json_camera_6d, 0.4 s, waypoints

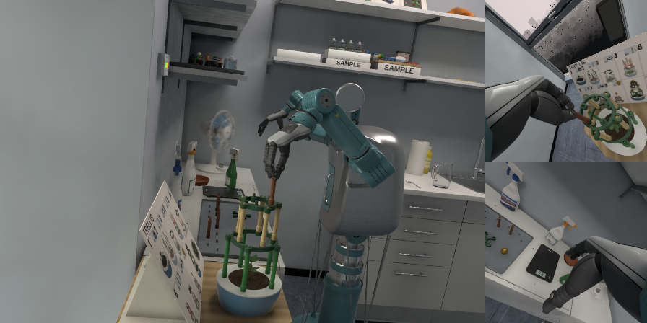R 146 -131 2008, -12 97 20, -99 -14 6, 96, tips 15 -12 123, 21 106 124, 4 106 125. L 84 31 1027, -15 97 18, 75 -1 67, 1, tips 16 -38 125, 22 -56 125, 4 -52 124. Base. Camera 607, 12 -97 -20
{"right": {"position": [0.146, -0.131, 2.008], "rotation": [-0.084, 0.192, -0.978, -0.989, -0.136, 0.058], "gripper": 0.096, "thumb": [0.015, -0.012, 0.123], "index": [0.021, 0.106, 0.124], "middle": [0.004, 0.106, 0.125]}, "left": {"position": [0.084, 0.031, 1.027], "rotation": [-0.650, -0.229, 0.725, 0.746, -0.010, 0.666], "gripper": 0.001, "thumb": [0.016, -0.038, 0.125], "index": [0.022, -0.056, 0.125], "middle": [0.004, -0.052, 0.124]}, "base": [0.000, 0.000, 0.000]}

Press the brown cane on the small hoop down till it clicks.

{"right": {"position": [0.146, -0.131, 2.008], "rotation": [-0.084, 0.192, -0.978, -0.989, -0.136, 0.058], "gripper": 0.096, "thumb": [0.015, -0.012, 0.123], "index": [0.021, 0.106, 0.124], "middle": [0.004, 0.106, 0.125]}, "left": {"position": [0.084, 0.028, 1.027], "rotation": [-0.650, -0.229, 0.725, 0.746, -0.012, 0.666], "gripper": 0.022, "thumb": [0.016, -0.029, 0.125], "index": [0.021, -0.068, 0.125], "middle": [0.004, -0.066, 0.125]}, "base": [0.000, -0.001, 0.000]}
